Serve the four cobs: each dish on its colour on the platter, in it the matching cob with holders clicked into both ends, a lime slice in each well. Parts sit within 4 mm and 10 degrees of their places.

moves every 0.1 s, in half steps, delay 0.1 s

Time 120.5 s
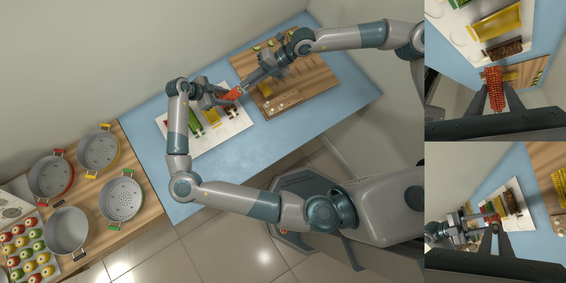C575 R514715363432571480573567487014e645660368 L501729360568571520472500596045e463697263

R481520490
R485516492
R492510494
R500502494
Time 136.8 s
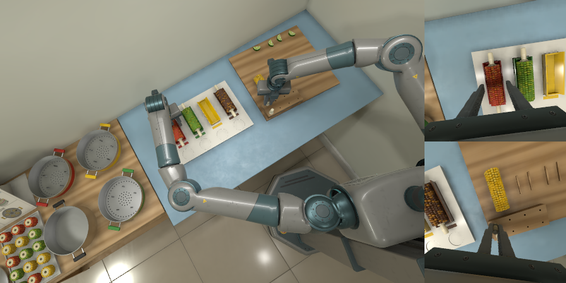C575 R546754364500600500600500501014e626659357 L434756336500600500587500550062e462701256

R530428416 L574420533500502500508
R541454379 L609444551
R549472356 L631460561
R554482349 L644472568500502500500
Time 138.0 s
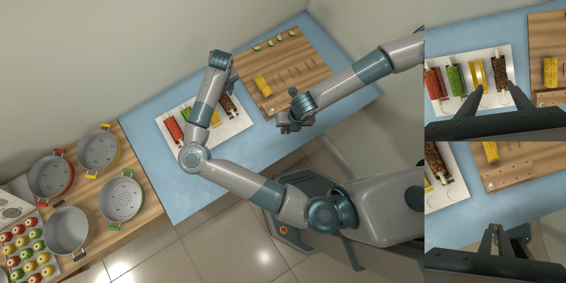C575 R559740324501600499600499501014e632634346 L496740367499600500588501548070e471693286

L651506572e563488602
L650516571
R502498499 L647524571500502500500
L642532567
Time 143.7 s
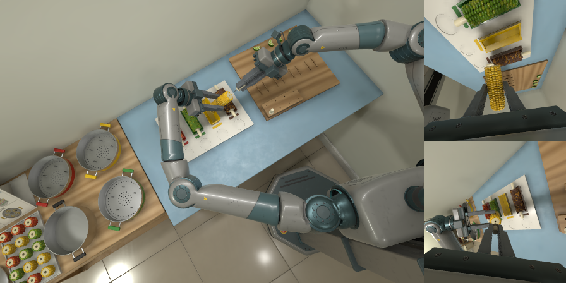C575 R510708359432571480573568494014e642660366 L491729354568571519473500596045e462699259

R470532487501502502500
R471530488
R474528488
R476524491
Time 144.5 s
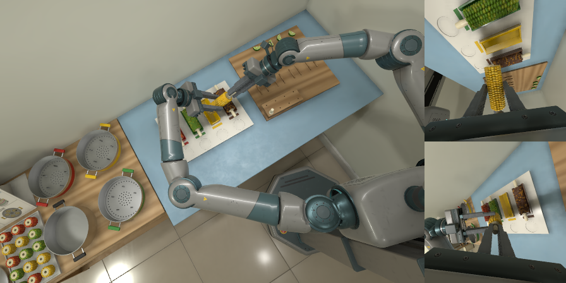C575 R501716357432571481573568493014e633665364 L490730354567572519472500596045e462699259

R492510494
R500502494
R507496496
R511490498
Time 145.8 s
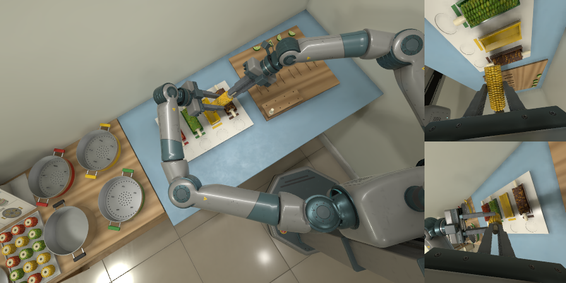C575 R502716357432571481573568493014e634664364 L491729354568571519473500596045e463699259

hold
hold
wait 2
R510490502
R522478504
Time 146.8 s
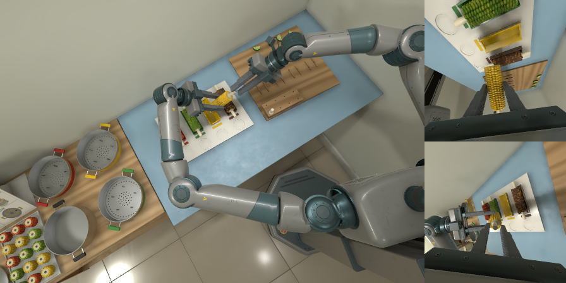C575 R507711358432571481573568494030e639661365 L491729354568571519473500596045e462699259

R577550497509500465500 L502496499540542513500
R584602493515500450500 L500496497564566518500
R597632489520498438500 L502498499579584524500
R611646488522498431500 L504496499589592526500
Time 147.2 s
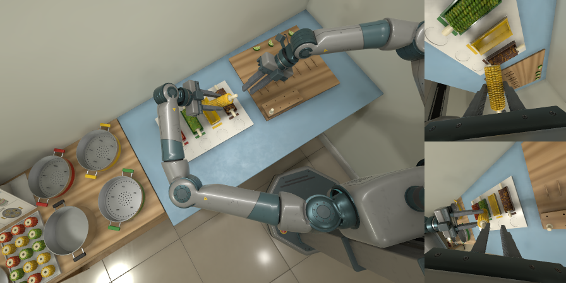C575 R520716359444581484583556497030e643655365 L491729354568571519493480598045e463700259

R623638485520498429500 L504496499592596526500
R627620484520498432500 L504496499593596527500
R617592485518498442500 L504496499593598527500e504514510
R593560488514498456500 L504496499593598527500
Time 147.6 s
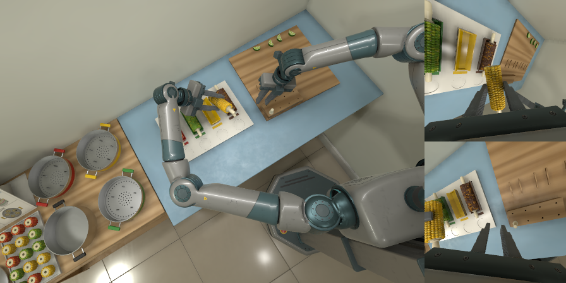C575 R538739357479598494598521502030e636652360 L491729354568571520546439565045e463703260

R562534491508500472500 L503496497595598526500
R533514495504500486500 L503496497595598526500
L504496499595598526500
L504496499593598527500
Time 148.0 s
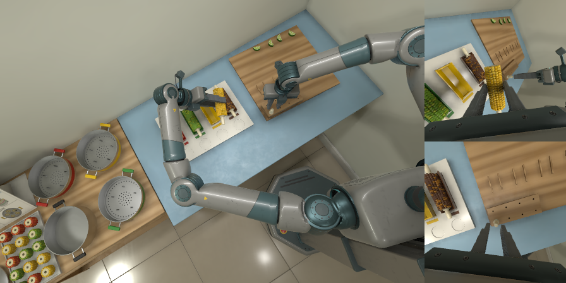C575 R550747355499600500600501503030e632651357 L491729354568571520573432492045e463705261

L504496499593596527500
L503496497593596527500
L503496497585588524500e504512510
L503496497568572520500
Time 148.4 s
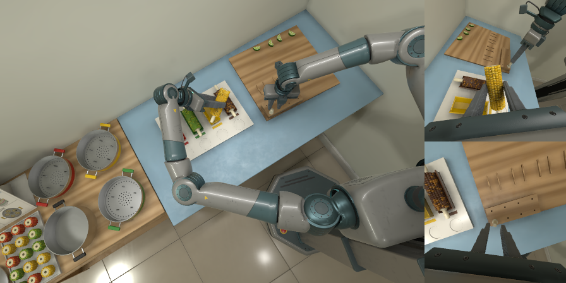C575 R551748355500600500600500503030e632651357 L491729354568571520557466425045e464708262

L502496499546550513500
L504496499525528507500
hold
hold
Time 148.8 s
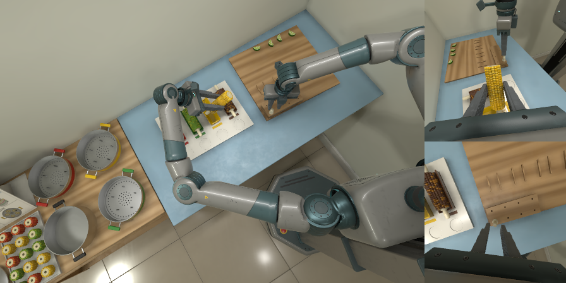C575 R551748355500600500600500503030e631651357 L491729354568570519529498404045e464709263

L502496499
hold
R504502499
R503514497
R503532497
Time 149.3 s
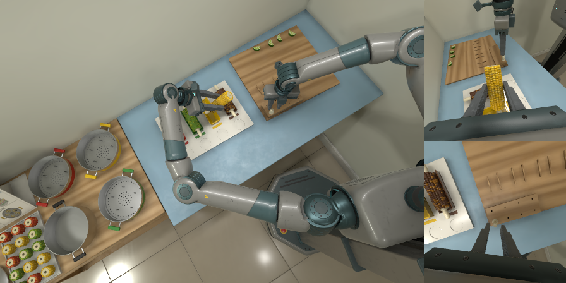C575 R551748355500600500600500503030e631651357 L491729354568570519527499404045e464709263

R503548497502500499500
R502558499
R502556499
R502546499
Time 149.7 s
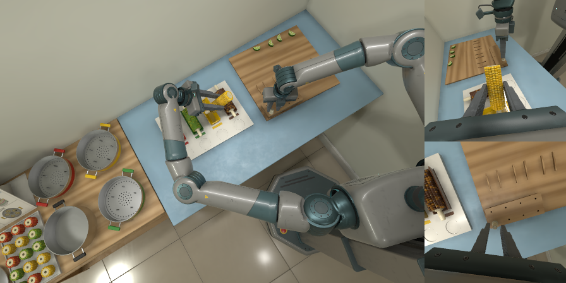C575 R551755355500600500600500503030e630654357 L491729354568571519527499404045e464709263

R504528499
R503514497 L503496497501500502500
hold
hold
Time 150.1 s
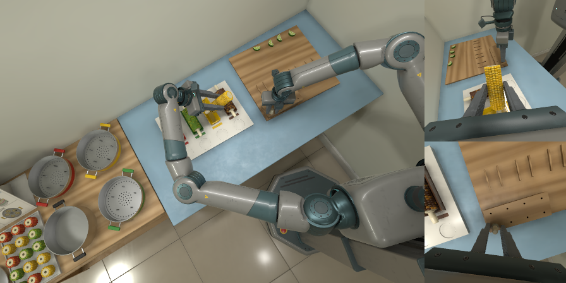C575 R551761355500600500600499503030e628658358 L491729354568571519527499404045e464709263

R502498499500500500470
hold
hold
hold
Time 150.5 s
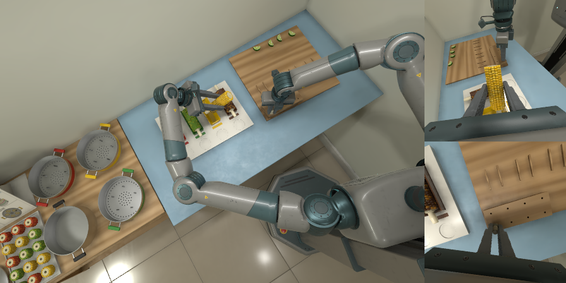C575 R550761355501600500600499503014e628658358 L491729354568571519527500404045e464709263

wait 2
R504482499
R504460499
R502422499500500503500
R494392500500500506500
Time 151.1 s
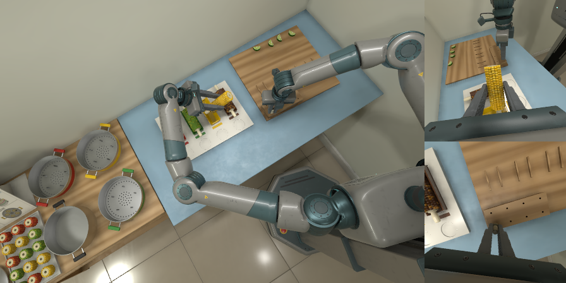C575 R550758355500600500600500503014e629657358 L491729354568571519527500404045e464709263

R476370503496500517500
R451362505491500529500
R423362512484500549500
R397366516480500562500
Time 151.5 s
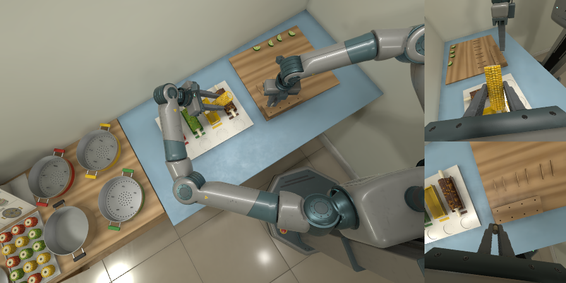C575 R545737355490599498599510503014e634648357 L491729354568571519527500404045e464709263

R384366519478500572500
R378368519478500575500
R381382516480500571500
R390406511482500564500
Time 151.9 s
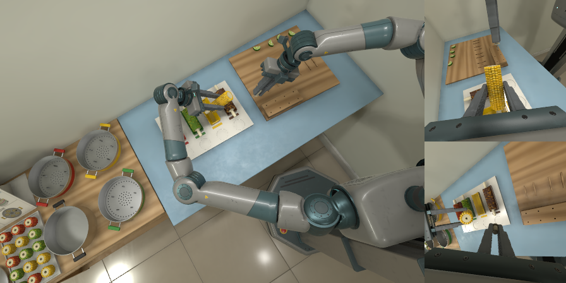C575 R526715359453587486588547500014e642651363 L491729354568571519527500404045e464709263

R413444504487502546500
R438478499494502529500
R465498496
hold
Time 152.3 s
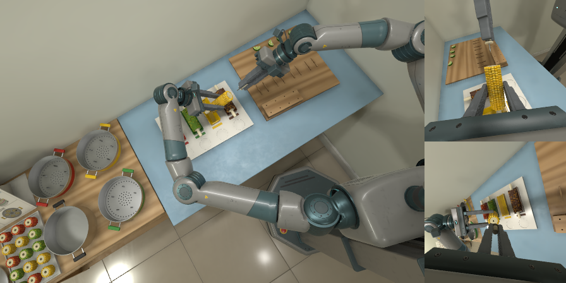C575 R512707360433572481574567496014e643659366 L491729354568571519527500404045e464709263

R497500497500500503500
hold
hold
R495508494
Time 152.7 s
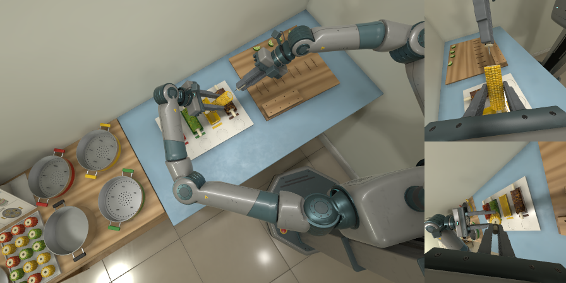C575 R510707360432571481573569496014e642660366 L491729354568571519527500404045e464709263

R486518491498500501500
R475528487
R471532488
R471530488
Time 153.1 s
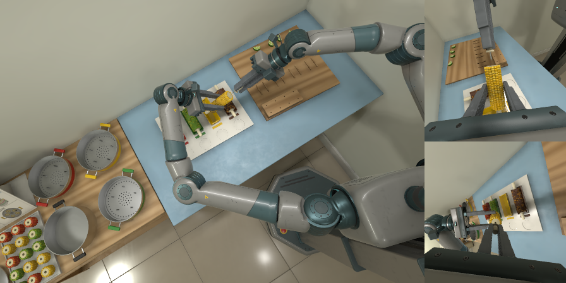C575 R507710358432570480572569495014e640662366 L491729354568571519527500404045e464709263

R475528490
R478524490
R478522490
R478522490
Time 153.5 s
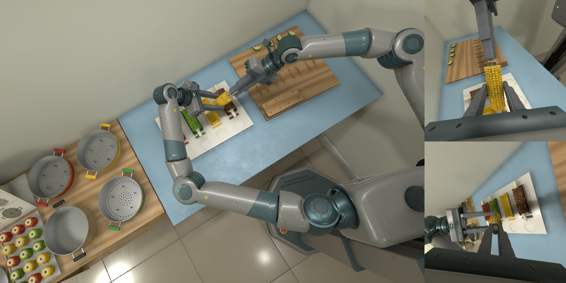C575 R503715357432570480573569495014e635665365 L491729354568571519528500404045e464709263

R481520490
R485516492
hold
R499502496
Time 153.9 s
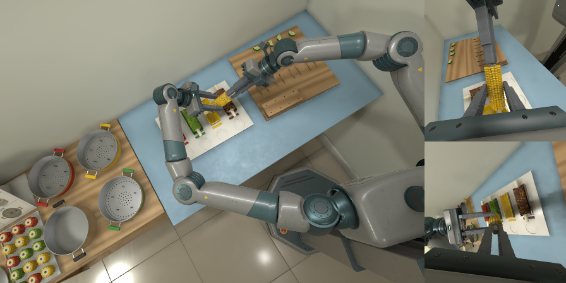C575 R501717357432571480573569495014e632667364 L490730354567572519528500404045e464709262

R506496498
R511490498
R514486498
hold
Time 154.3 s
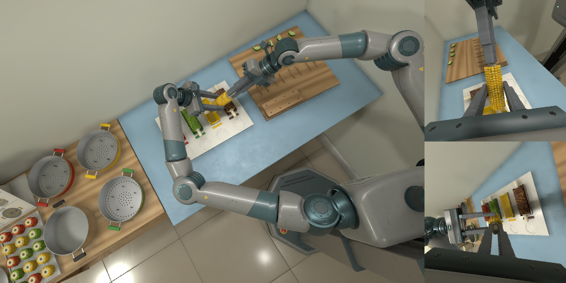C575 R502717357432570480572569495014e633667364 L491729354568571519528500404045e464709263

hold
R507494499
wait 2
R506494498500500500516
hold
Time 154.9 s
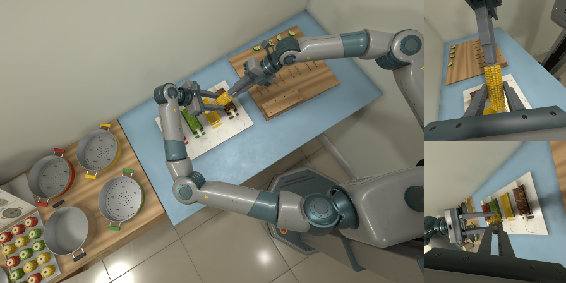C575 R502716357432570481572569495014e634666364 L491728354568570519527500404045e464709263

hold
R504496499
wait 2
R507492499
R517484501
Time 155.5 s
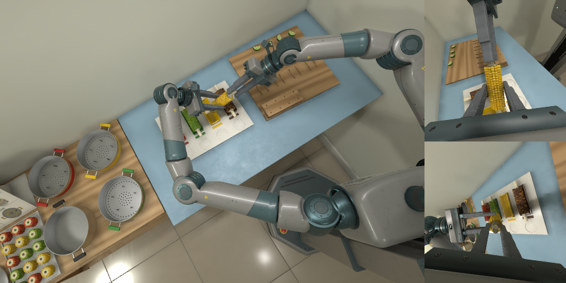C575 R502715357432570481572569495030e634665364 L491729354568571519527500404045e464709263

R532468506
R550448512
R557440514 L502500499494494502500
R550446512 L497506500483484505500
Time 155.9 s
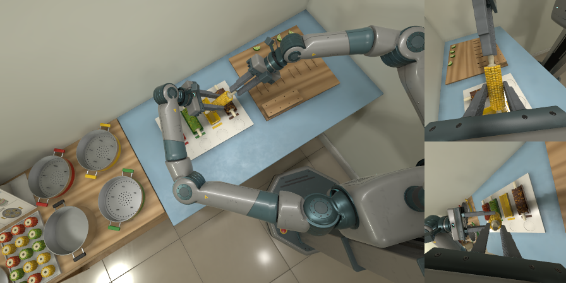C575 R506712358432570481572569495030e638663366 L491729354568571519527500404045e464709263

R536466508 L490516504467466511500
L481528509448444516500
R508492501 L474536510438426523500
L471538509435414525500
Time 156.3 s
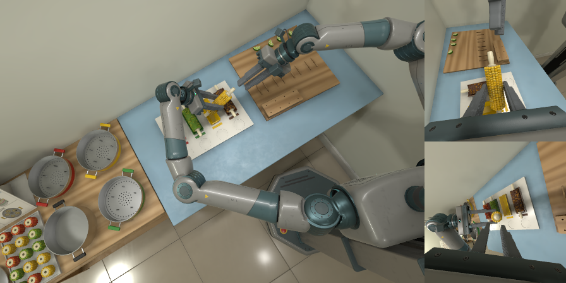C575 R513705360432570481572569495030e644659367 L489731355561577518543486411045e464708264

L471538509437408528500
L471536509441404530500
L470536511448402532500
L468536509455400534500
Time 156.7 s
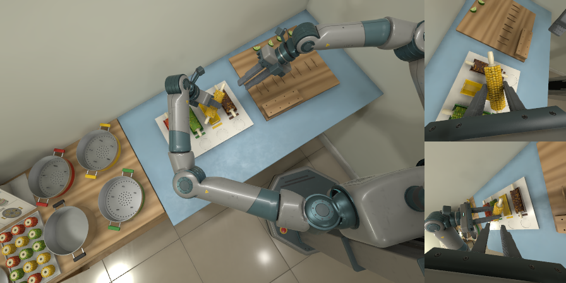C575 R513705360432570481572569495030e645659367 L484739357540591512583470453045e465704268

L468536509462396536500
L468536509469394538500
L471530509475404535500
L478522508484422530500
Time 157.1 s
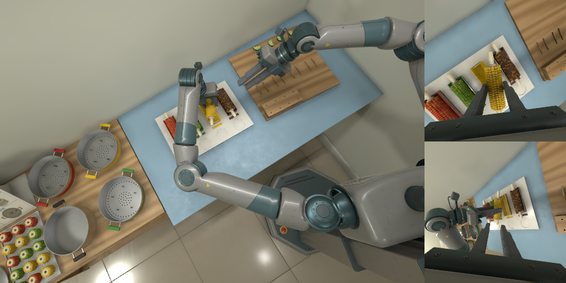C575 R513705360432570481572569495030e644659367 L478745359516599505598484514045e466703273

L487512503492448521500
L493504501496472511500
hold
hold
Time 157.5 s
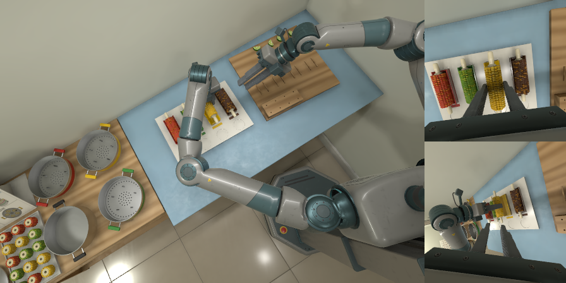C575 R513705360432570481572569495030e644659367 L475749360501600501587499549045e468703277

hold
hold
L504510499
L504526499500500503500
L503552497
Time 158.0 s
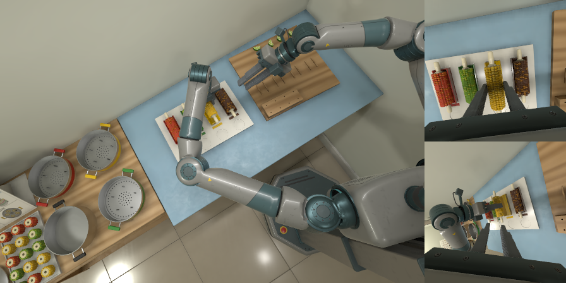C575 R513705360432570481572569495030e644659367 L475749360500600500587499550045e468703277

L502566499
L503562497
L503546497
L503524497500500500500
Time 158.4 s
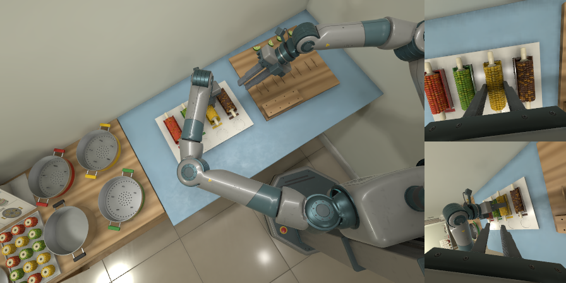C575 R513705360432570481572569495030e644659367 L475759360499600500587501550045e468707276

L503510497500500500517
hold
hold
hold
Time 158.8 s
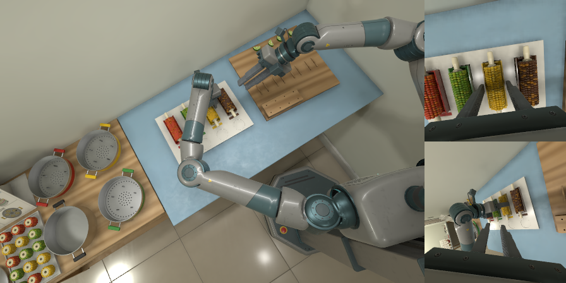C575 R513705360432570481572569495030e644659367 L475763360499600500587500550062e468709276

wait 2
L503480500
L501460502
L497424503
L489398509e503444521
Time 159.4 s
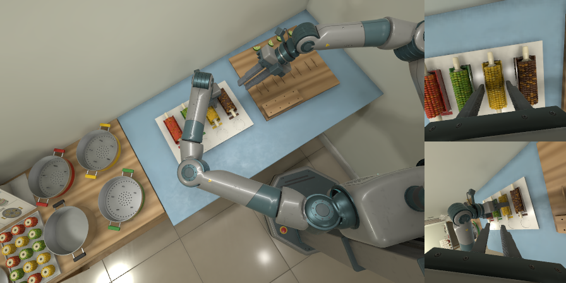C575 R513705360432570481572569495030e644659367 L475761360499600500587500550062e468708276

L466392527e510432542
L445408543e518434556
R504498499 L439436546
L449460539
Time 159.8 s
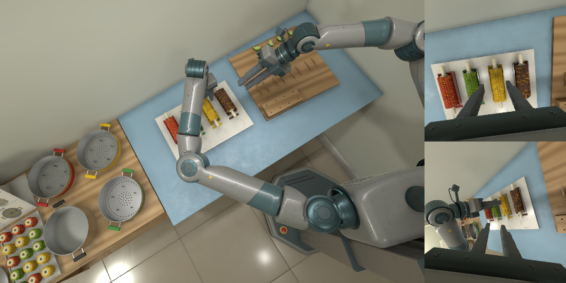C575 R513705360432570481572569495030e644659367 L470745364500600500587500550062e469698281

L469478522
L487490509
hold
hold
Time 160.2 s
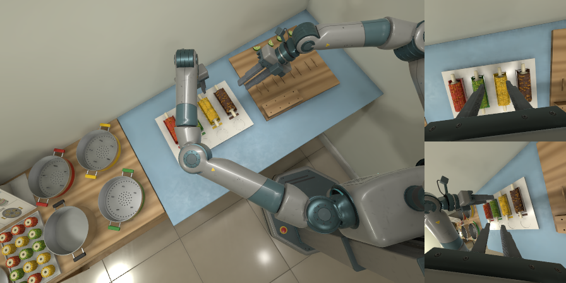C575 R513705360432570481572569495030e645659367 L463740369500600500587500550062e471694287

hold
hold
hold
B500501502
B500502510
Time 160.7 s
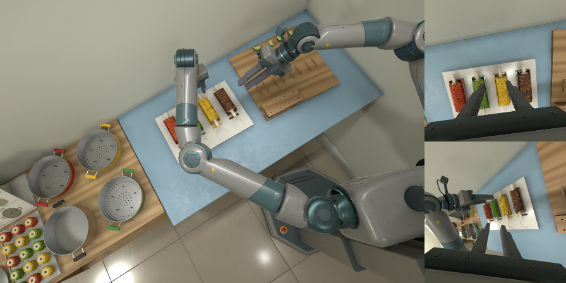C575 R513705360432570481572569495030e645659367 L463740369500600500587500550062e471694287

B500504522
B501507533
B501510543
B501511553
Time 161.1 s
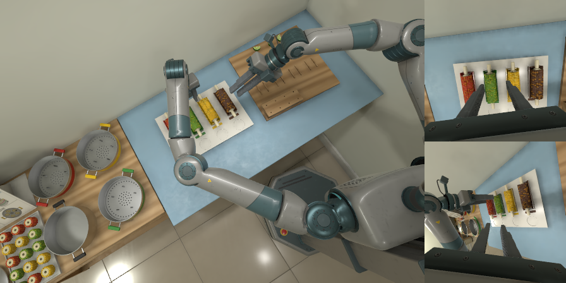C575 R502704351433570475572569501030e635659367 L452740356499600500583501556062e467695277

B500513562
B500514568
B500516573
B501516577
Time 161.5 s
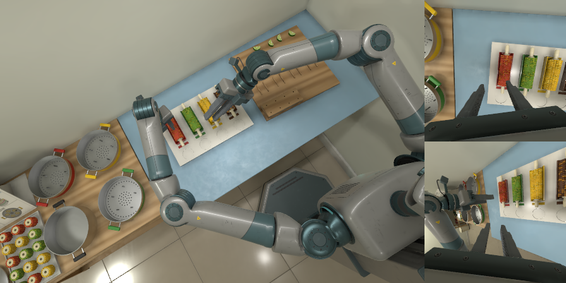C575 R478705323439570463571569514030e607659365 L428740318500600500571501571062e458695246

B501517579
B500517579
R504496499500500500500 B500516578
B500515574
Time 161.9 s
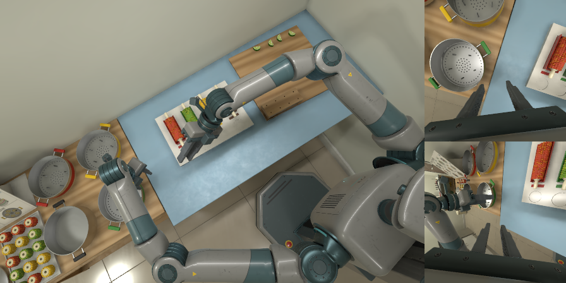C575 R456705283450571450566569531030e572659354 L408741266500600500552500585062e454695203

B501514569
B501513562
B501511554
B500510544
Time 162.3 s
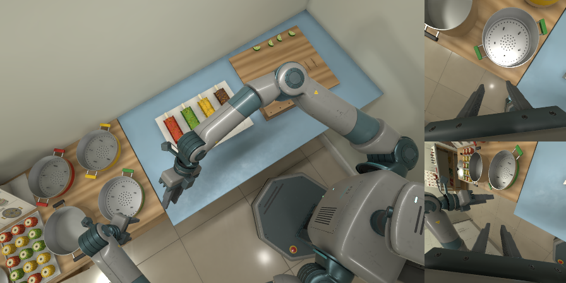C575 R445705245461571441559568543030e544659337 L401740220500600500534500594062e460694166

B500507534
B500505523
B500502511
hold
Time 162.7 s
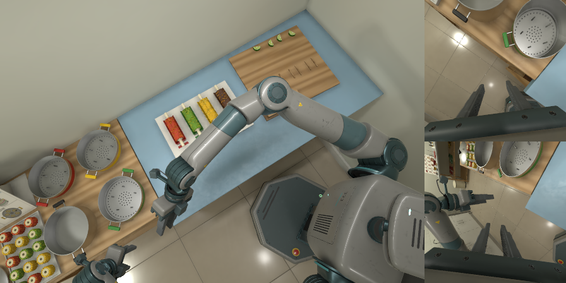C575 R443704227466571438554569548030e531659327 L402740198500600500525500597062e466694147

hold
L503496500
hold
hold
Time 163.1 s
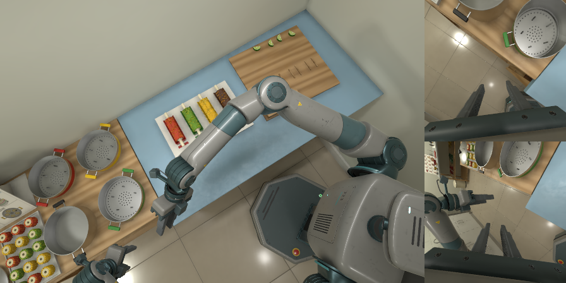C575 R443704228466571438554569548030e530659326 L402740199500600500525501597062e466694147

hold
hold
R510500518500504497500
R519504537501508492500
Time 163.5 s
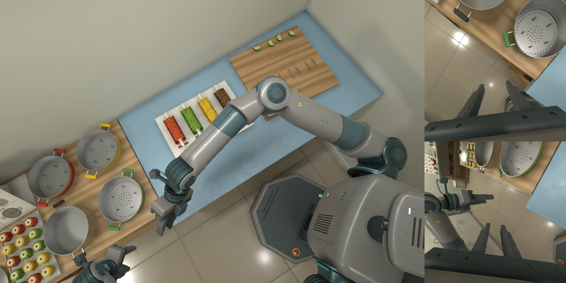C575 R443705228466571438554569548030e530659326 L402740199500600500525500597062e466694147

R536512575500516484500
R551518610499524474500
R562524640499530469500
R569526655499534466500
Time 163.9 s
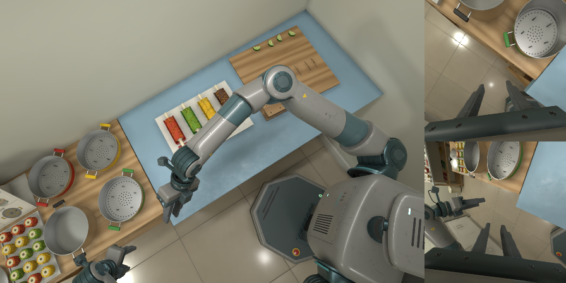C575 R449707240467574441566563542030e535657334 L402740199500600500525500597062e466694147

R573530659501536465500
R574528661501538465500
R573528662504540465500
R574528664504540465500
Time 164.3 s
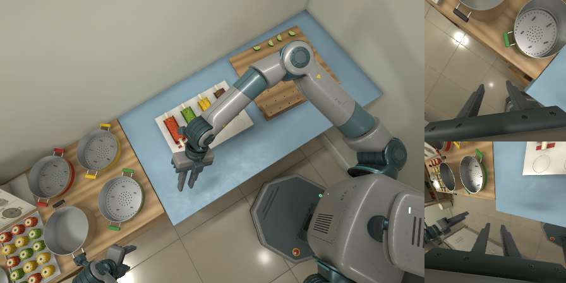C575 R460712267470580447584548526030e547653351 L402740199500600500525500597062e466694147

R574530664504540465500
R574530664504542468500
R573530665504542468500
R574528664505542469500
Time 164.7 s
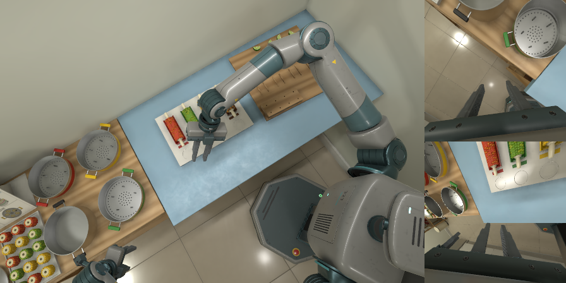C575 R472717294474586455595531505030e562651364 L402740199500600500525500597062e466694147

R574528664506544471500
R573528665505544472508e579494545
R574528666506546473500e575496540
R574528666506546473500
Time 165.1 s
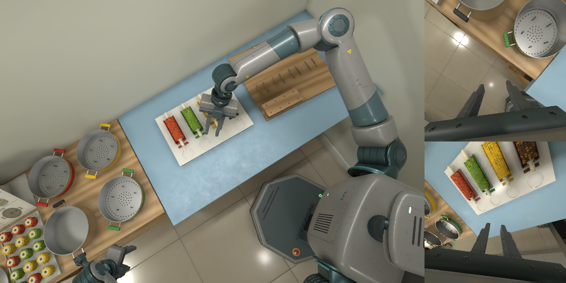C575 R484722321478590463597515481038e577651374 L402740199500600500525500597062e466694147

R574528664507546475500
R574528664509546476500
R574528664509546476500
R573528665510546478500e556530531
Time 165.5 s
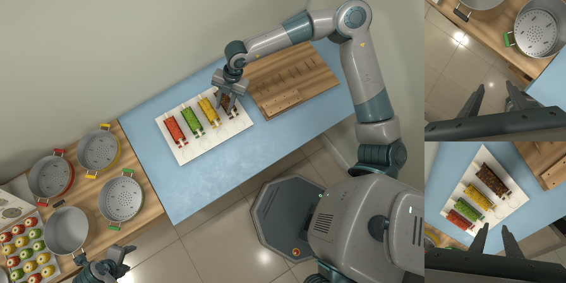C575 R495727348482594471590503456038e590651380 L402740199500600500525500597062e466694147

R573528665510546478500e549534529
R573528665511548479500e548544530
R573528665511548482500e542540527
R573528665512550484500e538538522
